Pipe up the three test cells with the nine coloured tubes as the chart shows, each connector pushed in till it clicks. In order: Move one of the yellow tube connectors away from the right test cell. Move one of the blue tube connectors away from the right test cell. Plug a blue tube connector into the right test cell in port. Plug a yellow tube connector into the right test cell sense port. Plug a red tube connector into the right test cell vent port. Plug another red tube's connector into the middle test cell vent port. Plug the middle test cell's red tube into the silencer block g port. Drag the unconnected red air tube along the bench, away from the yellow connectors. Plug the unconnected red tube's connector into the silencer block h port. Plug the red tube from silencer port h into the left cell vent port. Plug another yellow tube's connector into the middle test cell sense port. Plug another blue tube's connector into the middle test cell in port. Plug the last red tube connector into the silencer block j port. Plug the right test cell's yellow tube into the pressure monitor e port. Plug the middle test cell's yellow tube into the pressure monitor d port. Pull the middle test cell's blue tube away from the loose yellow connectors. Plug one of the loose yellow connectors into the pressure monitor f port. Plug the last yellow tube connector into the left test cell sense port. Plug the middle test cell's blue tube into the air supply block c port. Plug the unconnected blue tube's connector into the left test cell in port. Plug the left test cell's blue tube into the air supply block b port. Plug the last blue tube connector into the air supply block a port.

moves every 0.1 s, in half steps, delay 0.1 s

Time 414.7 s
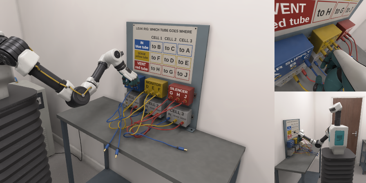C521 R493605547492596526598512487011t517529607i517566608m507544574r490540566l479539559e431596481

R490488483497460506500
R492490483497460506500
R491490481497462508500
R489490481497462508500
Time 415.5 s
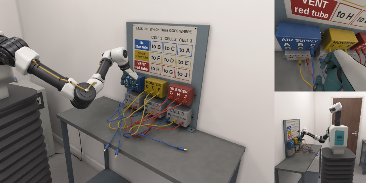C521 R489602539471595511589523540011t517529607i517566608m507544574r490540566l479539559e444583459

R487492476497460508500
R486492474497460510500
R484494472497462510500
R484492470497462508500
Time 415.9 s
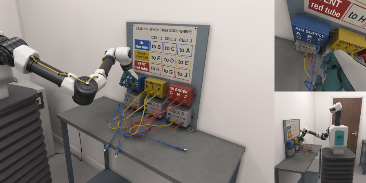C521 R486601533463593499572530562011t517529607i517566608m507544574r490540566l479539559e449573450

R482494470499462508500
R482494470499462508500
R482496470501462508500
R482500470501460508500
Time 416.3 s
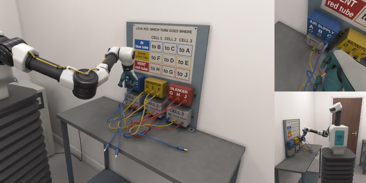C521 R483601526460591488551533579011t517529607i517566608m507544574r490540566l479539559e451563443

R484502470503460508500
R484504470503462508500
R484508470505462505500
R484512470505460505500
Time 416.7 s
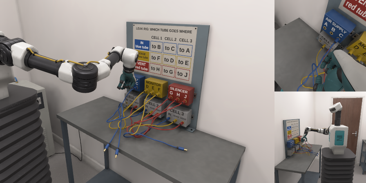C521 R480602520460589479525533591011t517529607i517566608m507544574r490540566l479539559e452555439

R486514470505460503500
R485518468506460503500
R485522466508462503500
R485526466509462505500
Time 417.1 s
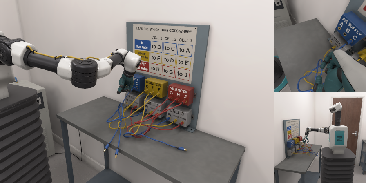C521 R477607513465589472498529596011t517529607i517566608m507544574r490540566l479539559e453550437

R485532464509462505500
R485536464508462503500
R486538459510462503500
R486540459510462503500
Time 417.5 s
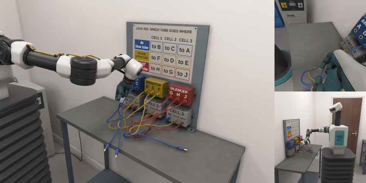C521 R475614505470590469472522593011t517529607i517566608m507544574r490540566l479539559e452549436

R486546456512460502500
R485550454512462500500
R485550452512462500500
R485548452514462500500
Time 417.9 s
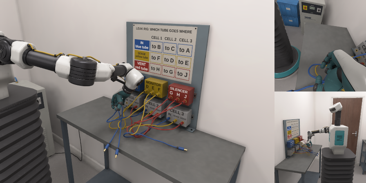C521 R473625496478593470447514584011t517529607i517566608m507544574r490540566l479539559e452550434

R483550450514462500500
R483548450514462498500
R481546450516462498500
R482542454516464498500
